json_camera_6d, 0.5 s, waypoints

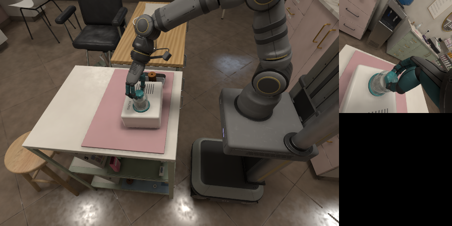R -113 -73 618, 2 60 80, -58 66 -48, 26, tips 12 20 104, 20 58 105, 6 58 105. Base. Camera 619, -1 -60 -80
{"arm": {"position": [-0.113, -0.073, 0.618], "rotation": [0.816, 0.456, -0.354, -0.578, 0.661, -0.479], "gripper": 0.026, "thumb": [0.012, 0.020, 0.104], "index": [0.020, 0.058, 0.105], "middle": [0.006, 0.058, 0.105]}, "base": [0.000, 0.000, 0.000]}

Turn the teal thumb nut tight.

{"arm": {"position": [-0.112, -0.073, 0.617], "rotation": [0.006, 0.807, -0.591, -1.000, 0.012, 0.006], "gripper": 0.010, "thumb": [0.016, 0.051, 0.092], "index": [0.018, 0.042, 0.100], "middle": [0.004, 0.044, 0.100]}, "base": [0.000, 0.000, 0.000]}
